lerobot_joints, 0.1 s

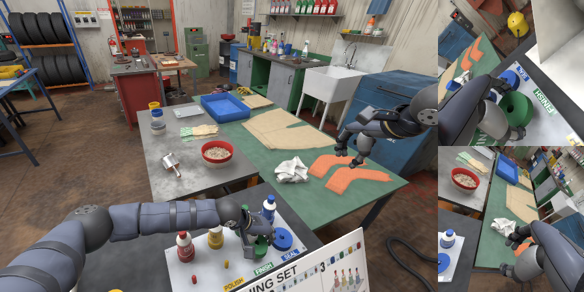R joints 130 71 -118 110 83 -64 38, 537 -343 1221, 1 0 -100, 100 4 1, 32, tips 15 23 124, 24 71 126, 6 71 125, -10 41 66, -22 40 59. L joints 65 12 -93 87 60 -44 9, 466 -126 919, 0 0 -100, -31 95 0, 64, tips 15 -6 124, 24 -86 125, 6 -84 125, -10 -41 64, -22 -40 58. Torso joints 811. Base. Head 0 35. Camera 138 0 1540, 82 0 -57, 0 -100 0
{"right_j1.pos": 129.7, "right_j2.pos": 70.8, "right_j3.pos": -118.4, "right_j4.pos": 109.9, "right_j5.pos": 82.6, "right_j6.pos": -64.1, "right_j7.pos": 38.4, "right_grip.pos": 34, "right_thumb_x.pos": 15.4, "right_thumb_y.pos": 23.3, "right_thumb_z.pos": 124.4, "right_index_x.pos": 23.8, "right_index_y.pos": 70.7, "right_index_z.pos": 125.5, "right_middle_x.pos": 6.3, "right_middle_y.pos": 70.7, "right_middle_z.pos": 124.9, "right_ring_x.pos": -9.8, "right_ring_y.pos": 40.7, "right_ring_z.pos": 65.6, "right_little_x.pos": -21.6, "right_little_y.pos": 39.5, "right_little_z.pos": 59.5, "left_j1.pos": 64.7, "left_j2.pos": 11.8, "left_j3.pos": -93.1, "left_j4.pos": 87.0, "left_j5.pos": 60.0, "left_j6.pos": -44.2, "left_j7.pos": 8.5, "left_grip.pos": 66, "left_thumb_x.pos": 14.9, "left_thumb_y.pos": -6.3, "left_thumb_z.pos": 124.3, "left_index_x.pos": 24.1, "left_index_y.pos": -85.5, "left_index_z.pos": 125.5, "left_middle_x.pos": 6.0, "left_middle_y.pos": -84.3, "left_middle_z.pos": 125.3, "left_ring_x.pos": -9.8, "left_ring_y.pos": -41.0, "left_ring_z.pos": 63.9, "left_little_x.pos": -21.6, "left_little_y.pos": -39.7, "left_little_z.pos": 57.9, "t1.pos": 811.5, "forward.pos": 0.0, "left.pos": 0.0, "turn_left.pos": 0.0, "pan.pos": 0.0, "tilt.pos": 35.1}

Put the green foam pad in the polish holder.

{"right_j1.pos": 129.7, "right_j2.pos": 70.8, "right_j3.pos": -118.4, "right_j4.pos": 109.9, "right_j5.pos": 82.6, "right_j6.pos": -64.1, "right_j7.pos": 38.4, "right_grip.pos": 34, "right_thumb_x.pos": 15.5, "right_thumb_y.pos": 24.0, "right_thumb_z.pos": 124.5, "right_index_x.pos": 23.7, "right_index_y.pos": 70.7, "right_index_z.pos": 125.5, "right_middle_x.pos": 6.3, "right_middle_y.pos": 70.7, "right_middle_z.pos": 124.9, "right_ring_x.pos": -9.8, "right_ring_y.pos": 40.7, "right_ring_z.pos": 65.6, "right_little_x.pos": -21.6, "right_little_y.pos": 39.6, "right_little_z.pos": 59.3, "left_j1.pos": 64.4, "left_j2.pos": 11.6, "left_j3.pos": -93.2, "left_j4.pos": 86.6, "left_j5.pos": 59.9, "left_j6.pos": -44.0, "left_j7.pos": 8.3, "left_grip.pos": 62, "left_thumb_x.pos": 14.9, "left_thumb_y.pos": -9.3, "left_thumb_z.pos": 124.3, "left_index_x.pos": 24.2, "left_index_y.pos": -85.3, "left_index_z.pos": 125.5, "left_middle_x.pos": 6.0, "left_middle_y.pos": -82.8, "left_middle_z.pos": 125.2, "left_ring_x.pos": -9.9, "left_ring_y.pos": -41.0, "left_ring_z.pos": 64.0, "left_little_x.pos": -21.3, "left_little_y.pos": -39.7, "left_little_z.pos": 58.0, "t1.pos": 811.5, "forward.pos": 0.0, "left.pos": 0.0, "turn_left.pos": 0.0, "pan.pos": 0.1, "tilt.pos": 35.1}
